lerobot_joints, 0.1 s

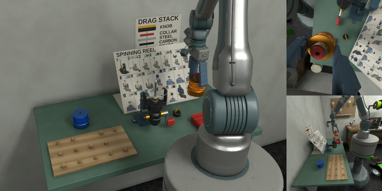R joints 0 19 120 0 41 72, 481 4 246, 0 0 -100, 95 32 0, 71. Torso joints 253. Base. Camera -631 266 836, 85 -4 -52, -3 -100 2
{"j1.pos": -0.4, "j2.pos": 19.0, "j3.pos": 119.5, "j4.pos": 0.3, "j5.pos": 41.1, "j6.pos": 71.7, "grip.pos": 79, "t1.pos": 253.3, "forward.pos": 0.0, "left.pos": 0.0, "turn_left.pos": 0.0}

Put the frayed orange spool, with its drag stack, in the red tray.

{"j1.pos": 4.3, "j2.pos": 24.7, "j3.pos": 119.1, "j4.pos": -0.3, "j5.pos": 35.9, "j6.pos": 67.6, "grip.pos": 65, "t1.pos": 253.4, "forward.pos": -0.2, "left.pos": -0.1, "turn_left.pos": 0.0}
